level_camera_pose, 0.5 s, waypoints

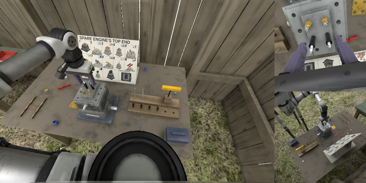R -246 448 378, 0 100 0, -99 0 16, 56. Base. Head 0 54. Camera 694, 0 81 59, 100 0 0
R438612344500600500401500516056 B500500500 E500500

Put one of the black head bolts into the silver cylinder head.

R446598344500600500409500542026
